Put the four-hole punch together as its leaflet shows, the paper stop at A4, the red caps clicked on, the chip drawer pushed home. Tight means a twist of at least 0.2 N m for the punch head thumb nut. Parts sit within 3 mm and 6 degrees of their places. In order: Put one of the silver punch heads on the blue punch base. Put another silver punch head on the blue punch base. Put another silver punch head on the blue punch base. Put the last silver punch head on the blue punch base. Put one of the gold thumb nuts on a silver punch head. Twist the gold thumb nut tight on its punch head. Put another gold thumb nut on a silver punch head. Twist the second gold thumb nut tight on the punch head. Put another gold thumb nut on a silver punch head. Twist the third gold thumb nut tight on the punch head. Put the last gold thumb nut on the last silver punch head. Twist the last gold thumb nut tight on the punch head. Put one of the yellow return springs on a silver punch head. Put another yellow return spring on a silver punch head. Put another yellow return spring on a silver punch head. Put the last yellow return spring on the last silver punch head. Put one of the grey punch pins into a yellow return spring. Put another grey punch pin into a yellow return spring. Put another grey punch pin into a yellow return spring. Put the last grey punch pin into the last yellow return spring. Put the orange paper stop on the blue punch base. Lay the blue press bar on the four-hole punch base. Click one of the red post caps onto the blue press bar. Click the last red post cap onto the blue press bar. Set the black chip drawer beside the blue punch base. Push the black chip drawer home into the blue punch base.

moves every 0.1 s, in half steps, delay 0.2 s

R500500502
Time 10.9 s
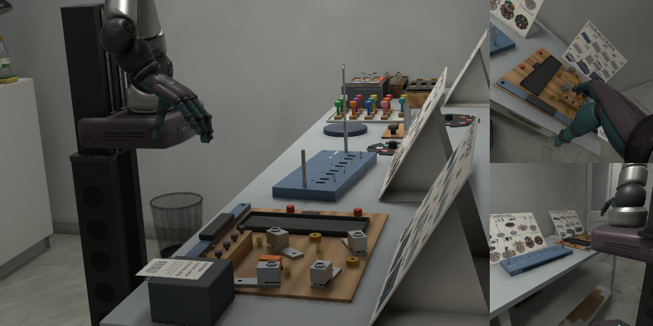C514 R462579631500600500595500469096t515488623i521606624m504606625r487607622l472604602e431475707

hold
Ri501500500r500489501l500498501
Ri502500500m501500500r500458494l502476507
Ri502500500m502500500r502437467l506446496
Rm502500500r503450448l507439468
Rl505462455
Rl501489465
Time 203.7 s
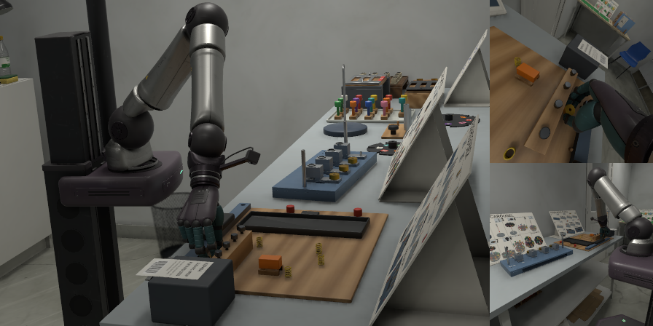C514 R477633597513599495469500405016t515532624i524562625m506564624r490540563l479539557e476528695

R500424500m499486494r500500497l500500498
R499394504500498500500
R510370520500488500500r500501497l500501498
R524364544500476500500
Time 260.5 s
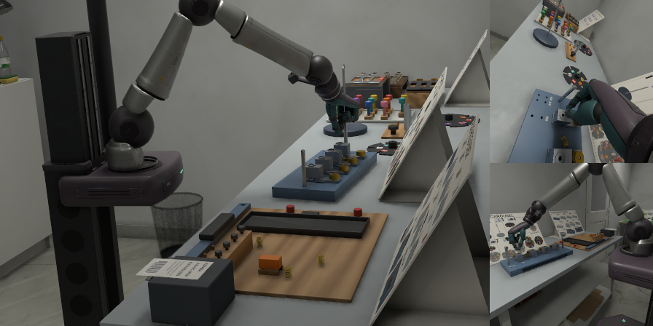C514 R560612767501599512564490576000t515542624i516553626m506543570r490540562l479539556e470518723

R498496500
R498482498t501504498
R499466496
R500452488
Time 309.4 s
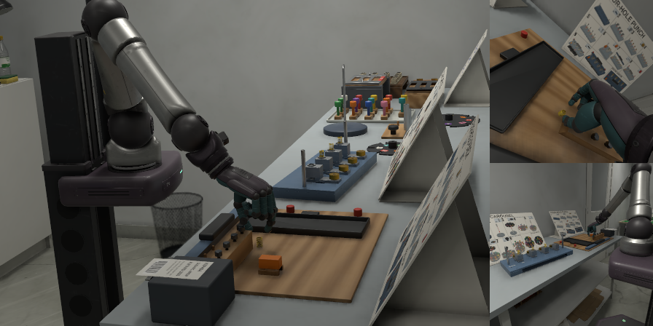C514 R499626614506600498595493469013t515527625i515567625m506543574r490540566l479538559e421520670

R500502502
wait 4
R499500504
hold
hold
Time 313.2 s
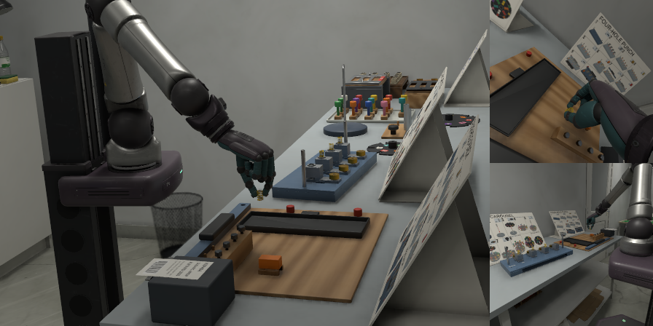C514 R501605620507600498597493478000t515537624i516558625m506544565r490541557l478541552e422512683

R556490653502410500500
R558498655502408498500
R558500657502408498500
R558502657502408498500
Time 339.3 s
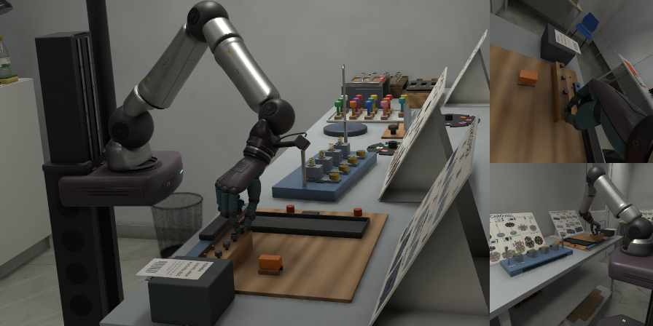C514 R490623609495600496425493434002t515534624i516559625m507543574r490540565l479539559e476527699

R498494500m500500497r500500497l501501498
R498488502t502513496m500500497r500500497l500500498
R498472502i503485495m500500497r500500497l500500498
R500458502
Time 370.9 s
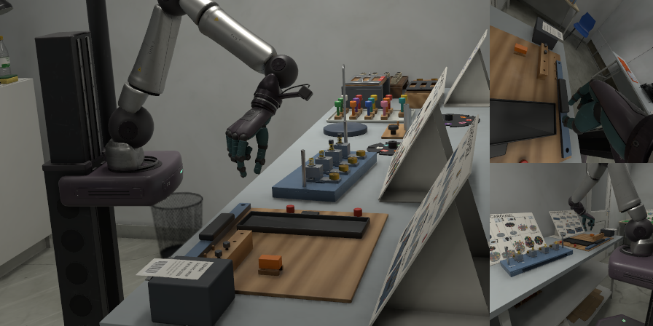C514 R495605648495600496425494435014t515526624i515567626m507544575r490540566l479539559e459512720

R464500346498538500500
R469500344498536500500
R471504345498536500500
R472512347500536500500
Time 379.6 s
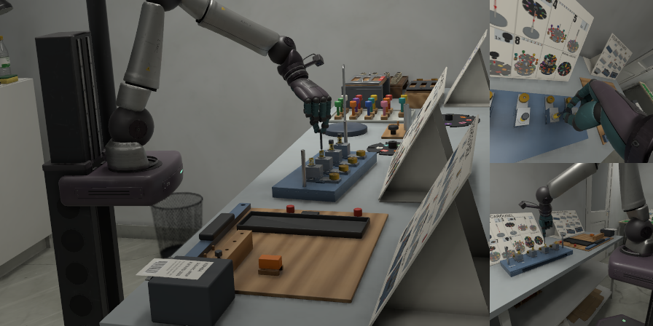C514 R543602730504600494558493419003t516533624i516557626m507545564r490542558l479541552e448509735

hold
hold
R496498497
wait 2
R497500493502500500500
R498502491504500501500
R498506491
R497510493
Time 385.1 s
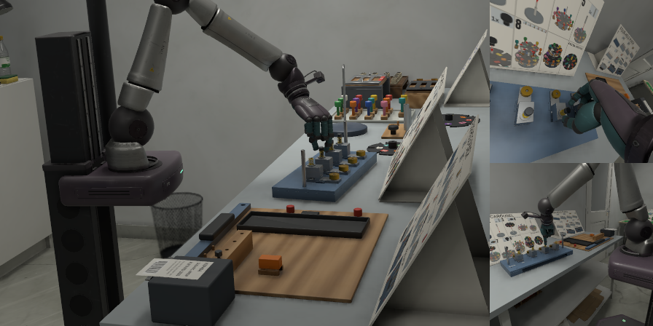C514 R543613729503600496558494418014t515527624i515567626m506544573r490540565l479539558e453511737

R459430404500534500500
R446450375500546500500
R438474356500554500500
R435488348500556500500
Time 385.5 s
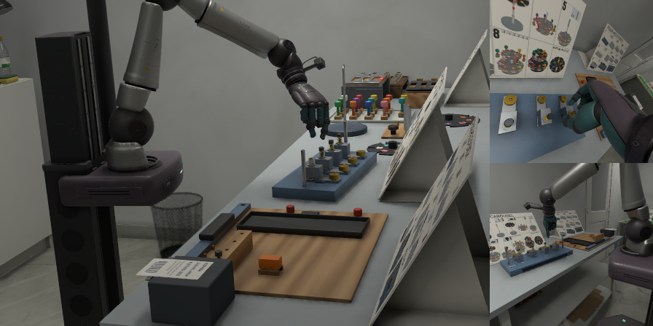C514 R540602722503600495549494413014t515527624i515567626m506544574r490540566l479539559e446508733

R434496345500558500500
R432498343500558500500
R432500343500558500500
R434500344498558500500
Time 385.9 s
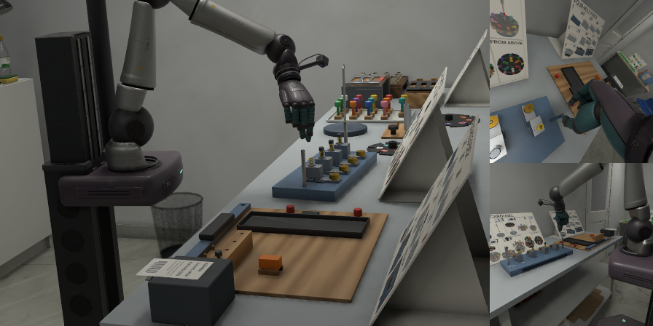C514 R530599697501600495520495402014t515527624i515567626m506544574r490540566l479539559e443506729

R434500345498558500500
R434500345498558502500
R434498345500558502500
R434498344500556502500
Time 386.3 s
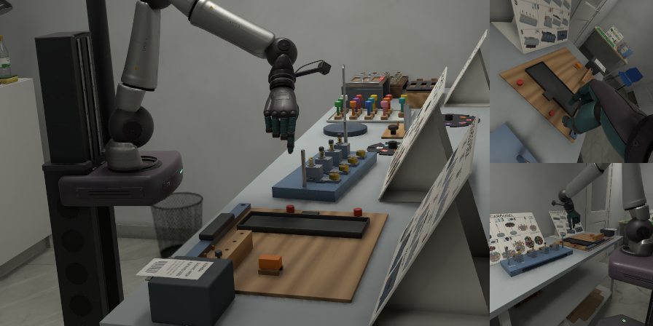C514 R519599671500600495486495401014t515527624i515567626m506544574r490540566l479539559e446507726

R434498344500556500500
R434498345498558500500
R432500345498558500500e571540433
R434500345498558500500e572546419
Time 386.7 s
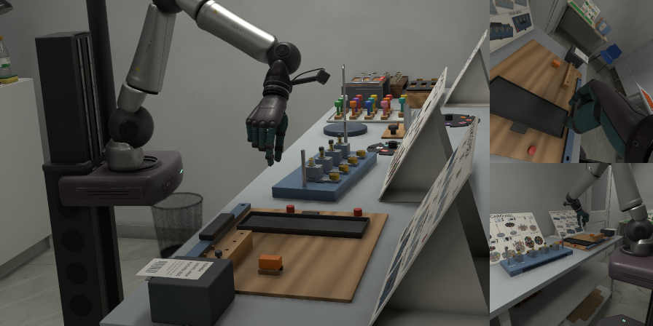C514 R508599646497600495455494411014t515527624i515567626m506544574r490540566l479539559e455510721

R434500345500558500500e569556404
R434500345500558500500e565566393
R434500345500556502500e558578379
R432502345498556502500
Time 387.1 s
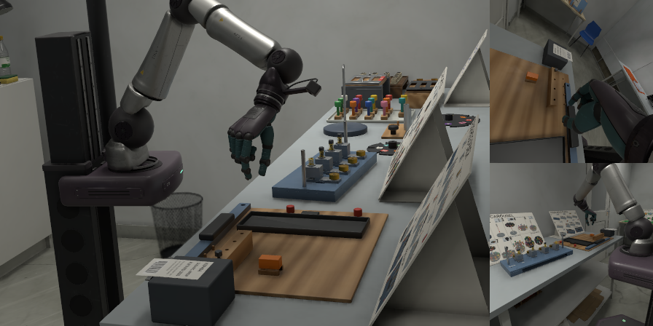C514 R497599620496600496428494431014t515527624i515567626m506544574r490540566l479539559e467517709

R433514347498556502500
R438532356498554500500
R450564384500542500500
R464588415500530500500
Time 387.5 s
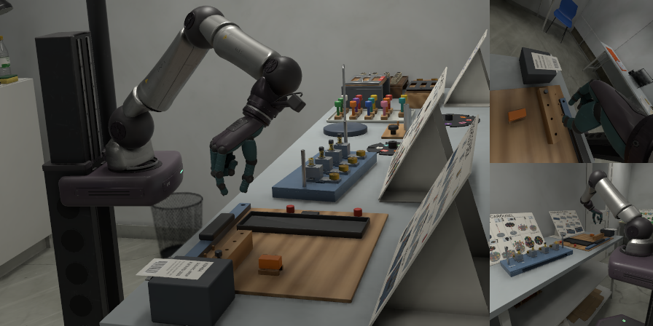C514 R487599594493600498409493458014t515527624i515567626m506544574r490540566l479539559e476532687

R479592453498518500500
R490578480
R497550495
R498528500
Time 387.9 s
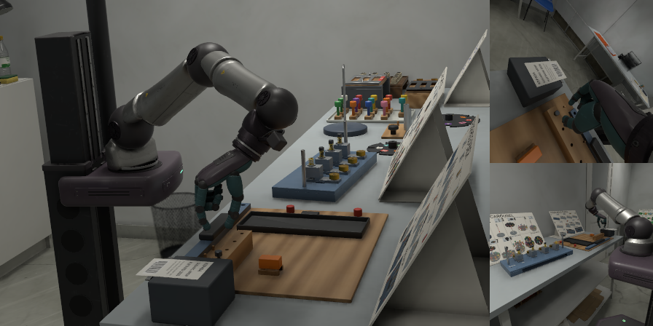C514 R480612577493600500403493478014t515527624i515567626m506544574r490540566l479539559e477550668

hold
R498504502
hold
R499500504
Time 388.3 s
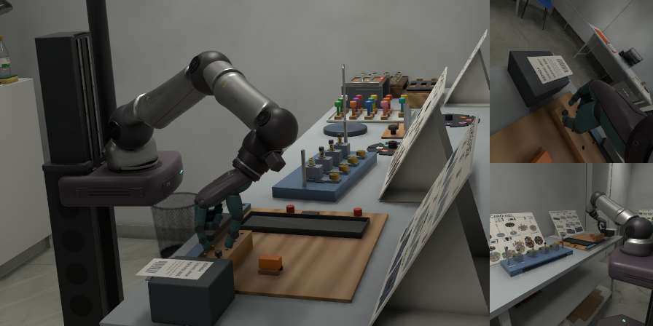C514 R479619576493600499402493480014t515527624i515567626m506544574r490540566l479539559e477553666

hold
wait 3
R499498504
R499498506
hold
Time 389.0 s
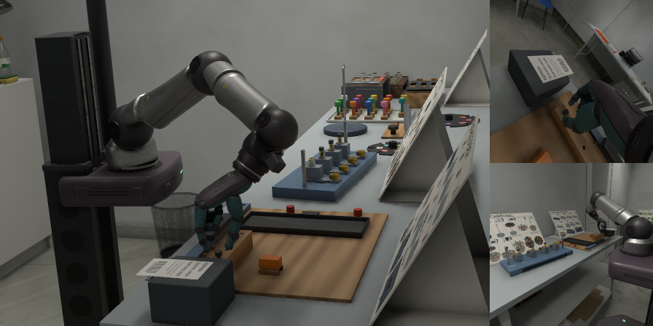C514 R479619576493600499402493480014t515527624i515567626m506544574r490540566l479539559e478553667

hold
hold
R500504502
R500512502
R500518502
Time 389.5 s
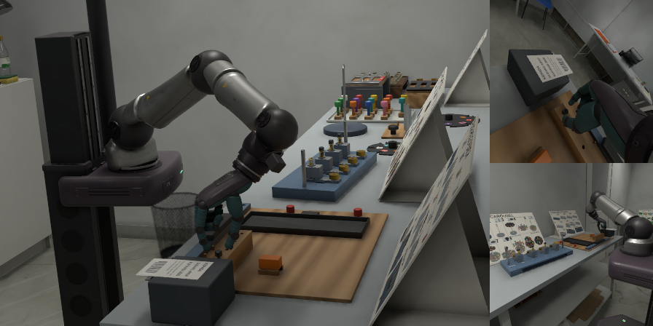C514 R479619577493600499402493480014t515527624i515567626m506544574r490540566l479539559e478552667

R500518502
hold
hold
hold
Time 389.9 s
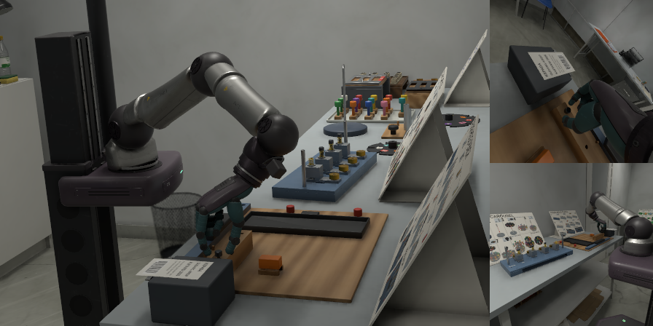C514 R480622577493600499402493480014t515527624i515567626m506544574r490540566l479539559e478553667

hold
Rt500505500i500495500
hold
Ri500494500
Rt500504500i501494500
Rt500504500i501494500
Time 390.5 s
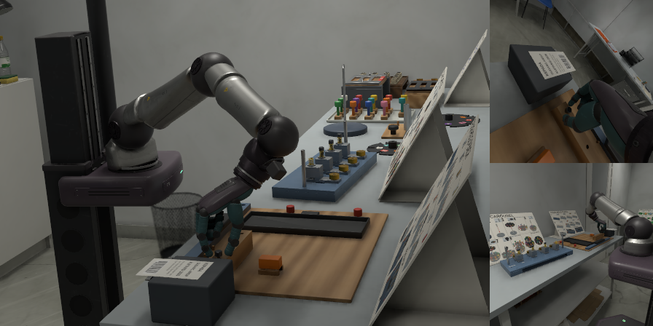C514 R480623577493600499402493480009t515530624i515564626m506544574r490540566l479539559e478554667

Rt500504500i501494500
Rt500502499i500496499
Rt500507498i501491497m500500498r500500498l500501499
Rt501513496i502487495m500500497r500500497l501500497
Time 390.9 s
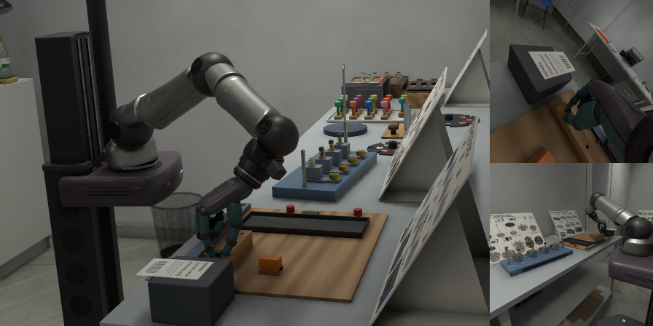C514 R480623577493600499402493480004t515533625i516559626m506544574r490540566l479539559e478553667

Rt501514495i502486494m500500497l501501497
R499496504t501516495i502485494m500500497r500500497
R499492504t501515495m500500497r500500497l500500498
R500480502m500500497l500500498
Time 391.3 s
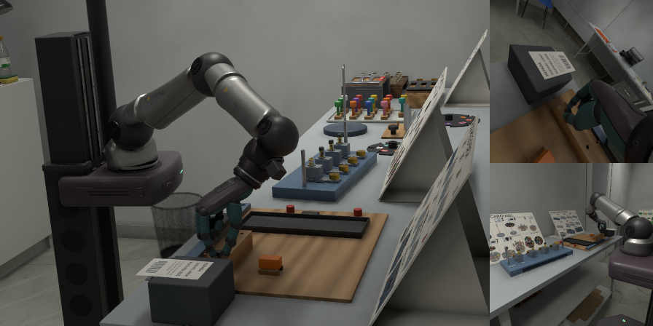C514 R479623577493600499402493480002t515534624i516557625m506544571r490540563l479539557e478554667

R500466502m500500497r500500497l500500498
R498450502
R498438502m500500497r500501497l500501498
R497426504
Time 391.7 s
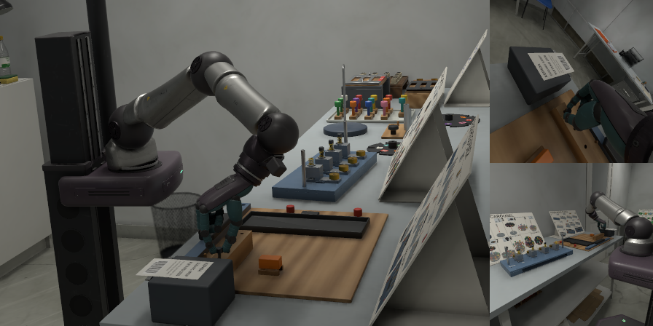C514 R480620577493600499402493480002t515534624i516557625m506544568r490540560l479540554e478553667

R499416506
R506402520500498498500m500500497r499501498l500501499
R514390542500494498500
R528394573500490500500
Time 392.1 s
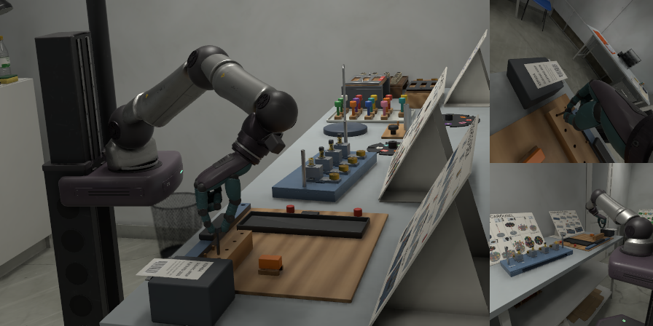C514 R480609577493600498402493480002t515534624i516557625m506544565r490541558l479541552e476549668

R539416606500484500500
R551448629500482500500
R556474642500480500500e493418623
R558490647502480500500
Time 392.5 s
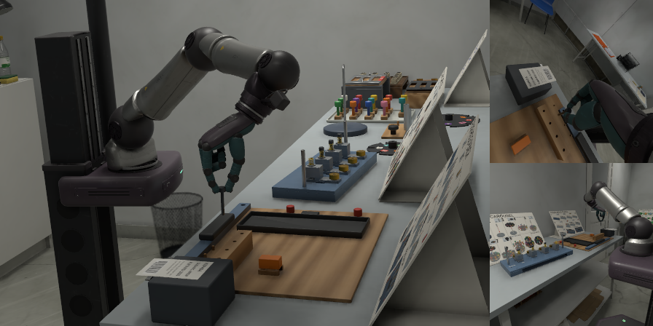C514 R484593587494600498403493475002t515534624i516557625m507544563r490542556l478541551e476538678

R557496649502480500500
R557498649502480500500
R557498649500480500500
R557498649500478500500
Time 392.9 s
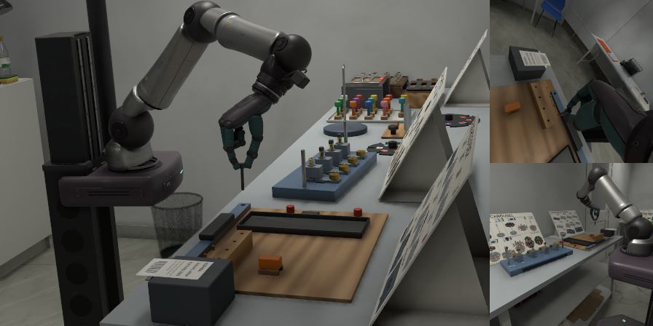C514 R493590610494600498407494464002t515534624i516557625m507544563r490542556l478541551e474525698

R558500647500478500500
R556500646502480500500
R556500646502480500500
R558498647502480500500
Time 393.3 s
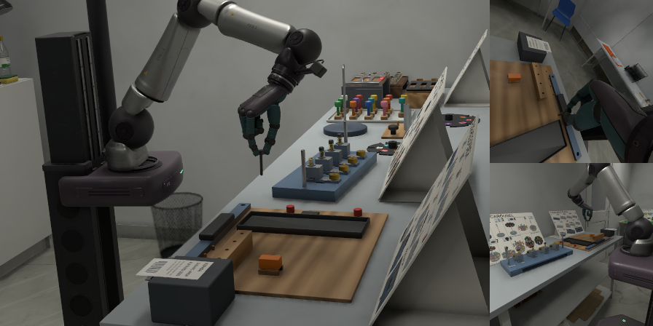C514 R503589635495600496412494453002t515534624i516557625m507544563r490542556l478541551e469518714

R558498647500480500500
R558498647500480500500
R558500647500480500500e490496541
R556500646502478500500
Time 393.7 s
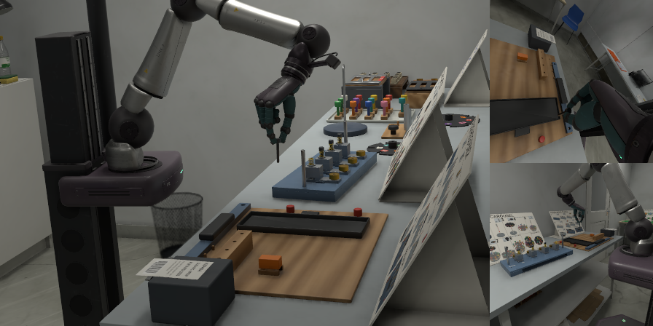C514 R513589659495600496418493443002t515534624i516557625m507544563r490542556l478541551e465515724

R558498645502478500500
R556498644502480500500
R558498645500480500500
R552514633500482500500
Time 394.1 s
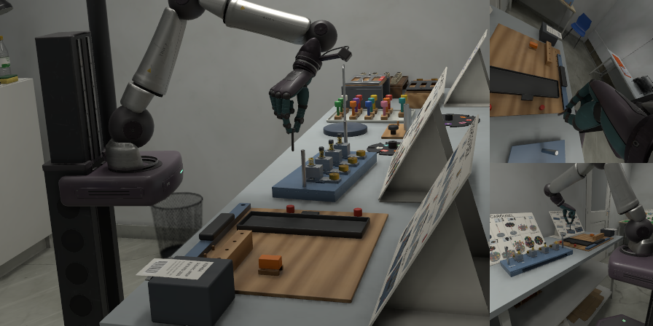C514 R523589684495600495426493433002t515534624i516557625m507544563r490542556l478541551e463515731

R544536613500484500500
R531556580502488500500
R515562544
R505552517
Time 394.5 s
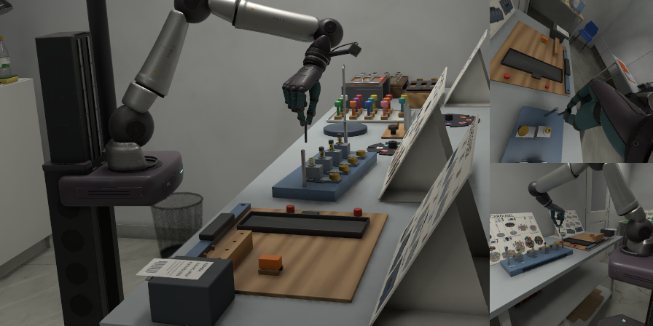C514 R533591707495600494434492426002t515534624i516557625m507544563r490542556l478541551e466518739

R500534502
R498518500
hold
R496504497
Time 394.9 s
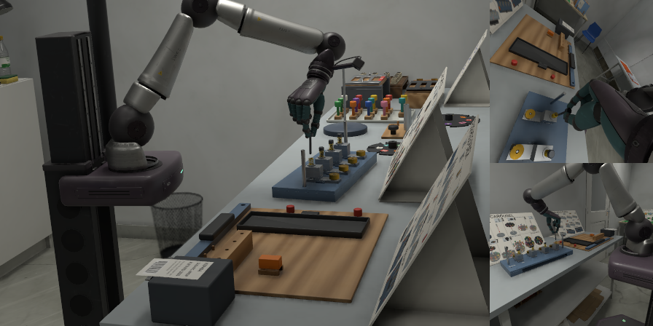C514 R535600712495600495436493424002t515534624i516557625m507544563r490542556l478541551e470521741

hold
hold
hold
hold
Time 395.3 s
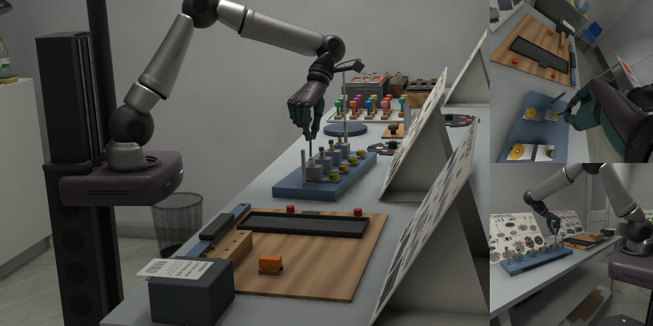C514 R535602712495600495436493424002t515534624i516557625m507544563r490542556l478541551e470521741

hold
hold
R497498495
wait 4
R497500495503500496500
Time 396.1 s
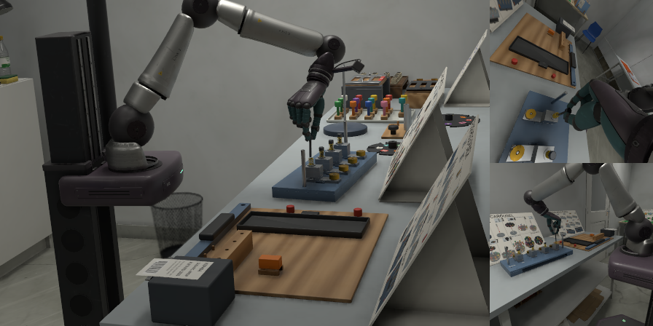C514 R535602712495600495436493424002t515534624i516557625m507544563r490542556l478541551e470521741

R497502493506500493500
R497506493
R497512495
R496518497
R498520498
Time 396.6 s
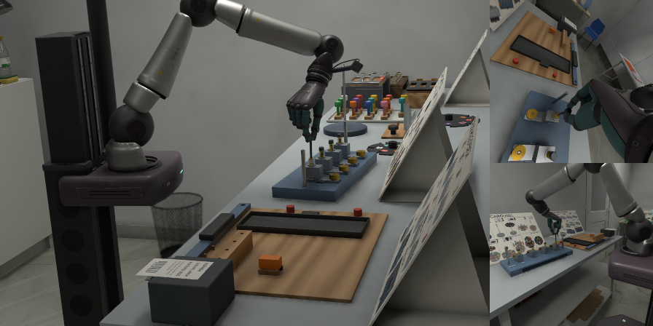C514 R535602711498600497436497423002t515534624i516557625m507544563r490542556l478541551e469520740

R498516498
R498512500t502515495i503486495m500501500r500501499l500500499
hold
hold
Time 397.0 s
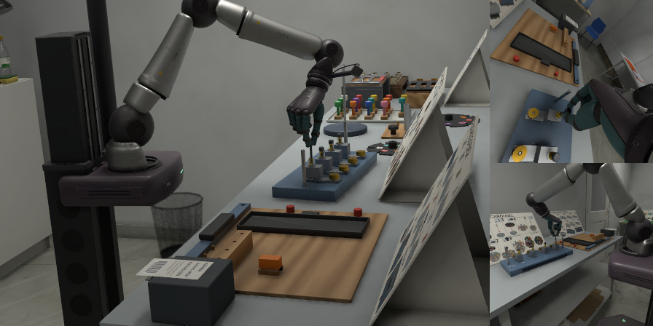C514 R535606711498600497436497423002t515534624i516557625m507544563r490542556l478541551e470521741

hold
hold
hold
R496500499t501508498i500492498r500501500
